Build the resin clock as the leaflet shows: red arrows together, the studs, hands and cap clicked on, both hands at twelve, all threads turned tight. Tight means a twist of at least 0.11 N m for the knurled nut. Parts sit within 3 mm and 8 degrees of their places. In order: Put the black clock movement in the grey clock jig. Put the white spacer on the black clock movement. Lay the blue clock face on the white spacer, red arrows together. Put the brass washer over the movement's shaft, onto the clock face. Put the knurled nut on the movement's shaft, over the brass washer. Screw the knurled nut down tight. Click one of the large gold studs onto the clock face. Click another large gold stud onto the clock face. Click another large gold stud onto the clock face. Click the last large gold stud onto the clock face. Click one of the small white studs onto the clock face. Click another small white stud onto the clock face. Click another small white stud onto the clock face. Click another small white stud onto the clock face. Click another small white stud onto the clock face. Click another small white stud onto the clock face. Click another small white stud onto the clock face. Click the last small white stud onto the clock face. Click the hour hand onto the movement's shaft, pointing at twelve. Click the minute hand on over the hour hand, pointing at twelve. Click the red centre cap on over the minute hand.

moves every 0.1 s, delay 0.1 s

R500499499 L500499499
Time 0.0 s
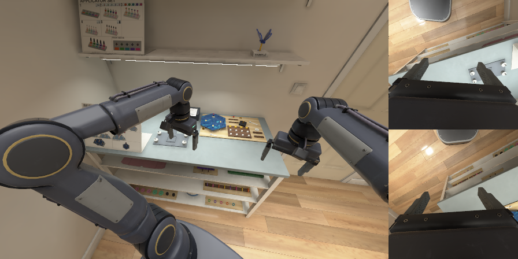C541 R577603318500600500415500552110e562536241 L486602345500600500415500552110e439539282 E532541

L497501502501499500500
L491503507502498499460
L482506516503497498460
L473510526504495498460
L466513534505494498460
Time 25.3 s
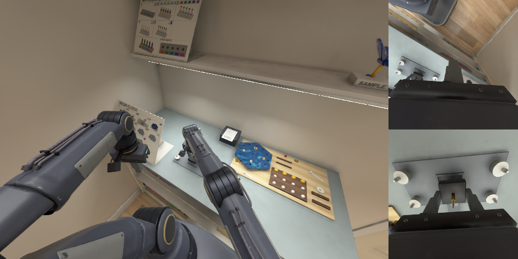C541 R498665372508599509414502551055e519593294 L445614320500600500400500505000e442544242 E532541

R504507497502500492500
R502507498
R500505498
R498502498
R497500497
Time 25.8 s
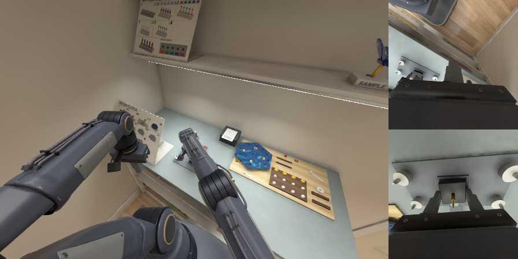C541 R499669372517598511414509551055e516595293 L445614320500600500400500505000e442544242 E532541

R497500498500500502500
R498500498499500504500
R499501498499500507500
R499502498498500508500
R500502498498500506500
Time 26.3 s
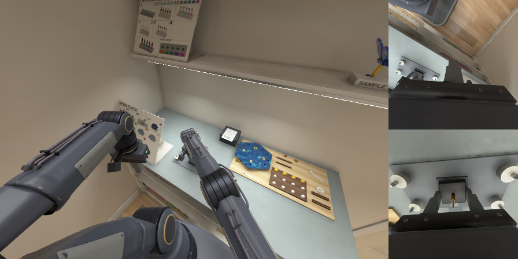C541 R499670372511599511414504551055e517594293 L445614320500600500400500505000e442544242 E532541

R501502498499500504500
R501502498
hold
hold
R501501499499500500517
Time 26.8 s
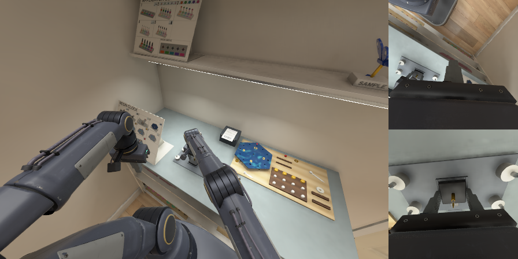C541 R499670372506599509414500551055e519593294 L445614320500600500400500505000e442544242 E532541

hold
R501500499500500500500
hold
hold
hold
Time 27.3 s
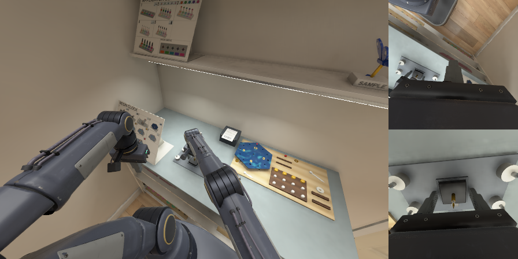C541 R499671372505599508414500551072e520593294 L445614320500600500400500505000e442544242 E532541

R501498499
R501493499
R500485499
R500471499
R502463498
R508462496e502481493
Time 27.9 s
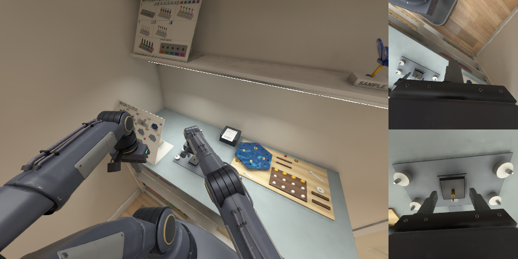C541 R499665372506599509414500551072e520591293 L445614320500600500400500505000e442544242 E532541

R516469494500500500474
R531481490500501500500
R545492487501502500500
R552499485
R553501484500502499500
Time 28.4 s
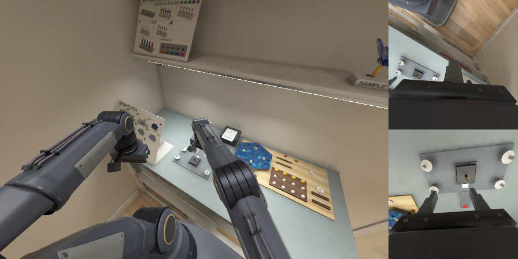C541 R512652368505599509415500552070e525576288 L445614320500600500400500505000e442544242 E532541

R553503484500502499500
R555503485500502499500
R555502485500502500500
R554502485500502500500
R553502485501502499500e521488494
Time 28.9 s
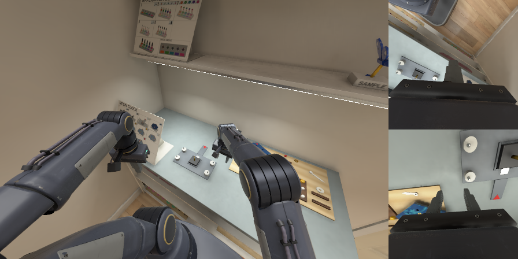C541 R541653361506599510416500555046e538563284 L445614320500600500400500505000e442544242 E532541

R553502484501502499500
R553502484500502500500
R556503484500502500500
R554503485500502499500
R555502484500502499500
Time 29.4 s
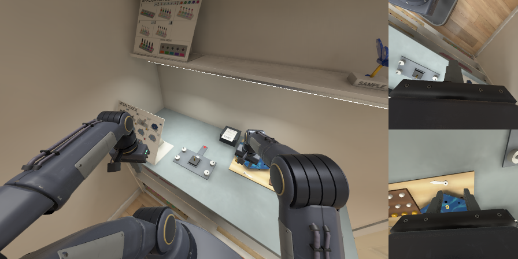C541 R572655353507599510419500558046e555558280 L444614320500600500400500505000e442544242 E532541

R553502485501502500500
R553502485501502500500
R554502484500502499500
R554502485500502499500
R554503485501502500500
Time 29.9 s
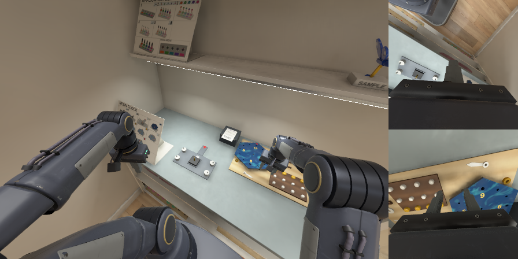C541 R598657346508599510421500561046e567557278 L444614320500600500400500505000e442544242 E532541

R553503484501502500500
R553502485501502499500e524508498
R553502485500502499500
R553502485500502499500
R553502484501502500500
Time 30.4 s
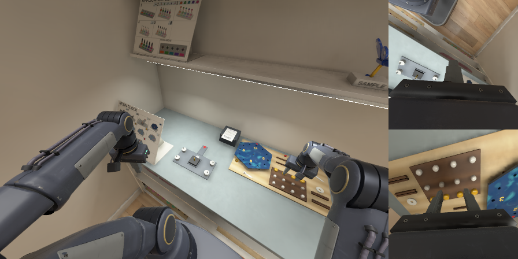C541 R627658338509599511423500564046e582561277 L444614320500600500400500505000e442544242 E532541

R553502485501502500500
R553503485500502499500
R549503486500502499500
R543502488501502499500
R530501491
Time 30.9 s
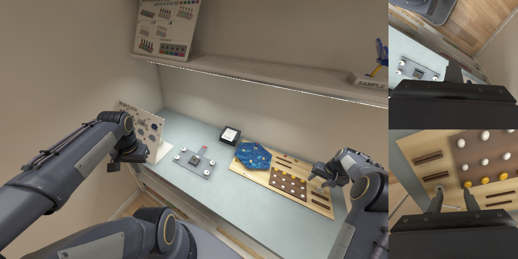C541 R656660331510599511425500566046e598570275 L444614320500600500400500505000e441544242 E532541

R517500494
R506499498
hold
hold
hold
hold
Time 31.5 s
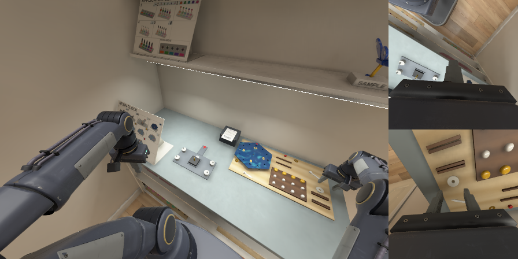C541 R665661329510599511426500567046e603575274 L444614320500600500400500505000e442544242 E532541

R498506499
R497513499500501500500
R497518498
R497518498
R498518499
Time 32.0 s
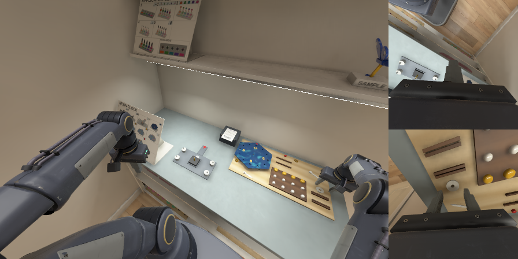C541 R664667328511599511427500568046e604576275 L444614320500600500400500505000e442544242 E532541

R499514500
R500508499
R499503499500500500500
hold
R499499500500500500460
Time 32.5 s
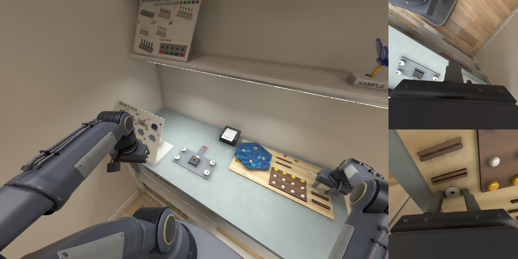C541 R664672328510599511427500568046e604579276 L444614320500600500400500505000e442544242 E532541

R500499500500500500460
R500499499500500500460
R500500499500500500463
hold
hold
R499499499
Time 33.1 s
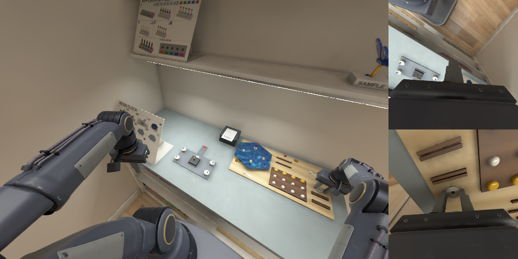C541 R664672328510599511427500568029e605579276 L444614320500600500400500505000e442544242 E532541

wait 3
R499493499
R498486500
R490480502500498500500
R479478505500495500500
R464482510500493500500
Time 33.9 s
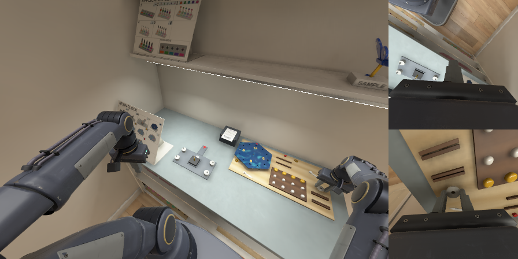C541 R662667329510599511426500567029e603576275 L444614320500600500400500505000e441544242 E532541

R453489513500491500500
R448494514500489500500e473481504
R445495515500488501500
R446496515500489501500
R446496515500489500500
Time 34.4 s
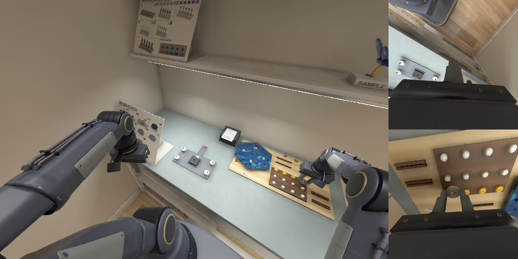C541 R635661336508599513414500551029e588563275 L444614320500600500400500505000e442544242 E532541

R445495515500489500500
R446495514499489500500
R446496514500489500500
R446496514500489501500
R447496514500489501500
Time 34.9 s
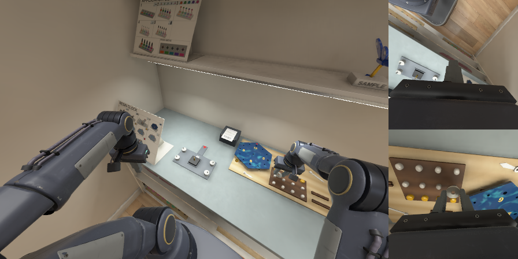C541 R609660344505599514406500534029e578559276 L444614320500600500400500505000e442544242 E532541

R446496515500489500500
R446495515500489500500
R445495515500489500500
R447496514500489500500
R446496514501489501500
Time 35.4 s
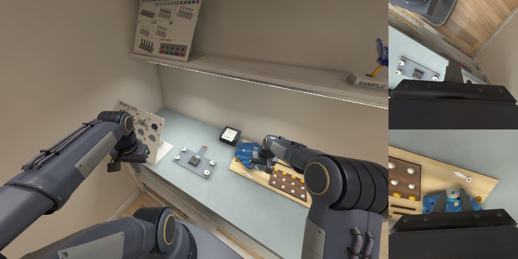C541 R580658352502599514401500515029e566557279 L444614320500600500400500505000e442544242 E532541

R447495514501489501500e475504507
R447495514500489500500
R445495514500489500500
R447496514500489500500
R446496514501489500500
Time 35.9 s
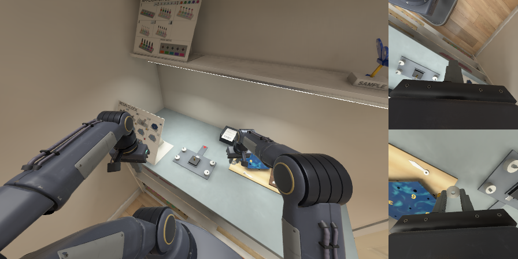C541 R551656360499599515400500494029e553560283 L445614320500600500400500505000e442544242 E532541

R446495514501489500500
R447495514500489501500
R447495514500489501500
R447496514500489500500
R447496514501489500500
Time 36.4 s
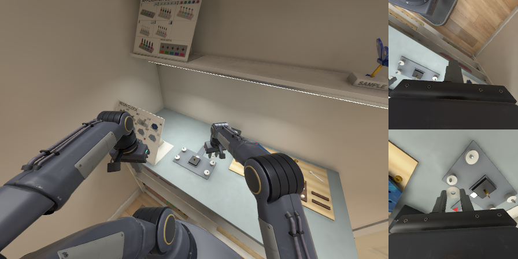C541 R522654368496599514403500474029e540568288 L445614320500600500400500505000e442544242 E532541

R452498513501490501500
R457500511500491501500
R472503507500494500500
R484504503501496500500
R494502500
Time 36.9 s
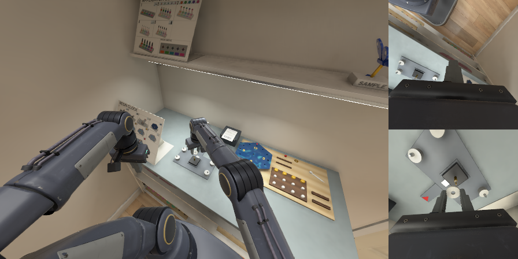C541 R498654375494599513410500457029e528585294 L445614320500600500400500505000e442544242 E532541

R499500499
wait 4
R501499499
hold
R501499499
hold
hold
R501501496
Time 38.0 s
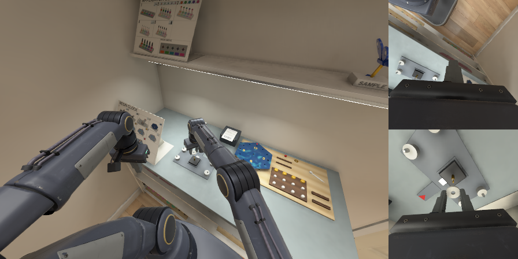C541 R497654375493599514410500456029e528585294 L445614320500600500400500505000e442544242 E532541

R503503493
R503505491
R503508491
R502511493
R502512496
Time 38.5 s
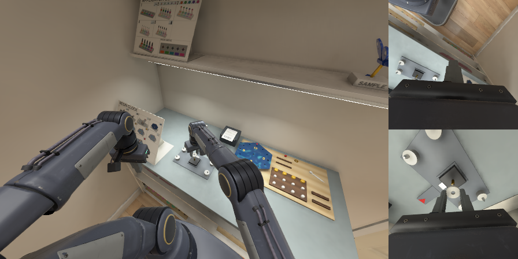C541 R498657372493599514410500456029e529581293 L445614320500600500400500505000e442544242 E532541

R501513498
R501513499
R500514499
R500512499
R500510498
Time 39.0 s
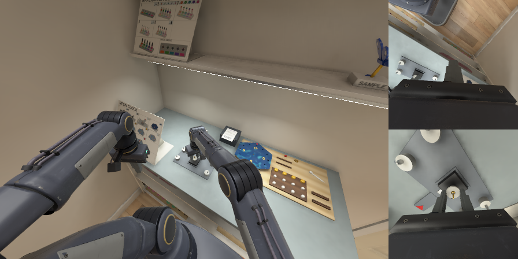C541 R498665372493599514410500456029e529583294 L445614320500600500400500505000e442544242 E532541

R501508498
R500505499
R500502499
R500501499
hold
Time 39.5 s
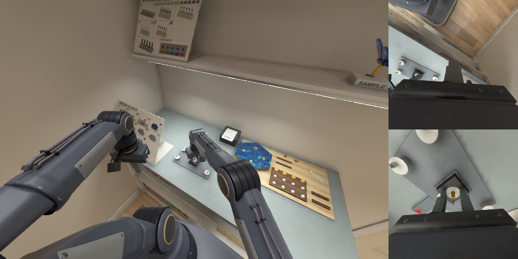C541 R498668372493599514410500456029e528584294 L445614320500600500400500505000e442544242 E532541

hold
R500501499500500500513
hold
hold
hold
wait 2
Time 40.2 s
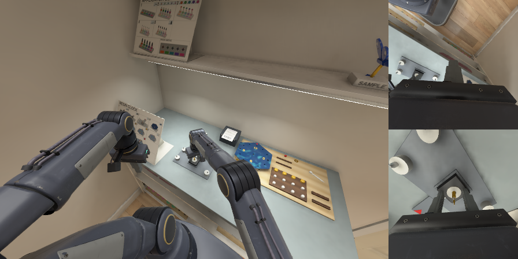C541 R499668372494599514410500457042e528585294 L445614320500600500400500505000e442544242 E532541

R500497498 L504500501
R500491498 L510502505501501500500
R500479499 L520506512502503499500
R500466499 L532509519502504499500
R504461499500501500500 L542512525502504499500
R512465499500503500500 L545513527503505499500
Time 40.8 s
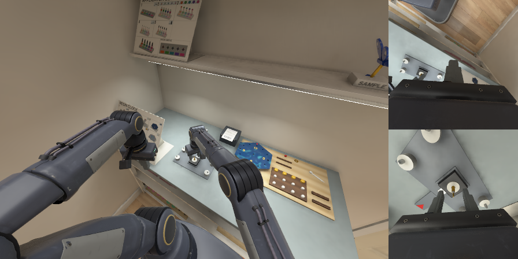C541 R499660372493599514410500456042e529581293 L453617325501600502400500508000e441542248 E532541

R525475498500506501460 L547514529504505498500
R540489496500509501460 L546514529504505498500
R550499496500511501460 L546514528504505498500
R554503496500513501500e522485495 L547513529504506498500
R556504496500513501472 L547513529504506498500
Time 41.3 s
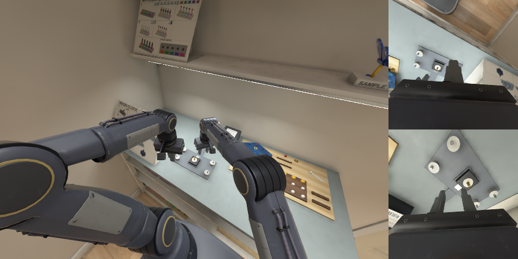C541 R514650371494599515405499468028e538571289 L477625341503600507402502517000e441538272 E532541

R555504496500513501500 L546513528504505498500
R556504495500513501500 L546513529504505498500
R556504495500513501500 L547514529503505498500
R556504496500514501500 L546514529503505498500
R556505496500514501500 L546513529504506497500
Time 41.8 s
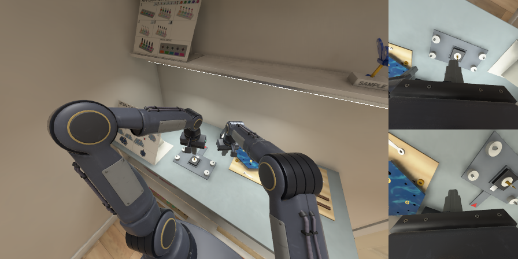C541 R544653370495599516400497492000e551566287 L501632357507599512404503527000e447541300 E532541

R556505496501513500500 L547513530504506497500
R555504496501513500500 L546513529504505498500
R556504495500513501500 L547514529503505498500
R555504496500513501500 L546513528503505497500
R557504496501513501500 L546513529504505497500
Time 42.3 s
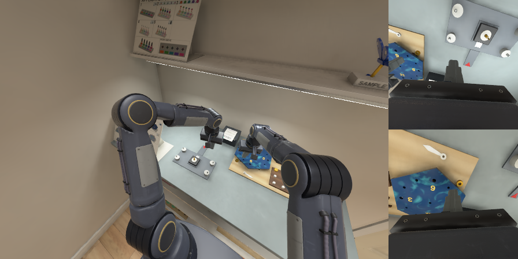C541 R573656368498598517402495517000e564566287 L526640373512598516407505537000e461549322 E532541

R556504496501513500500 L546513530504505498500
R555504495501513500500 L545513529503506498500
R556505496501513501500 L546513529503506497500
R552506496501512501500 L544513528504505497500e533533522
R547506496501511500500 L542515527504505498500
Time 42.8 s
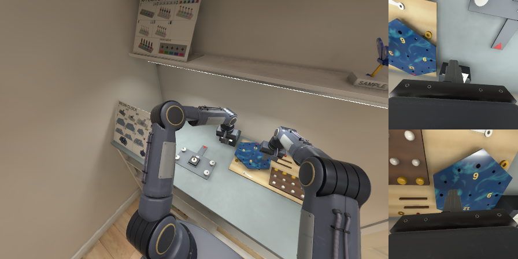C541 R603658367501598519409493540000e577572287 L550647389518597519412508546000e479563336 E532541

R533504497501508500500 L533518521503504498500
R520503498500505500500 L522523514
R508502499 L510522508501501499500
R501501499500501500500 L502516502
L499509500
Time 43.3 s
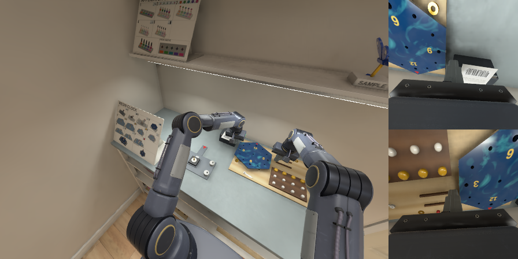C541 R619661366502598519415492552000e584578288 L566659399522595521415508552000e492578344 E532541

hold
R500499499 L499500500
hold
hold
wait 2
R498499498 L499499499
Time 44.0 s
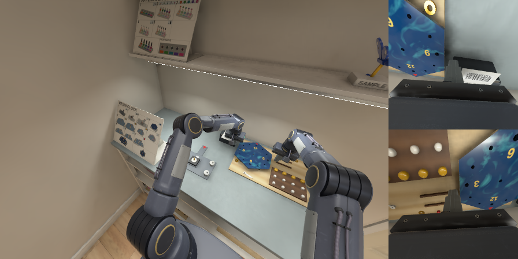C541 R619661366502598519415492552000e584578288 L566661399522595521415508552000e492579344 E532541

hold
hold
hold
R499504499 L501503498
R498509499501500500500 L503508496
R498514499 L505513496501501500500
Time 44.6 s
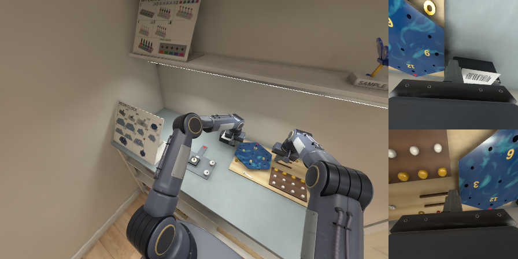C541 R619662366502598519415492552000e584578288 L566662399522595521415508552000e492579344 E532541

R497516500e497509506 L505515496
R496514501500500499500 L504513496
R495509502 L504510496
R495504502 L505505495
R494501502 L506501495
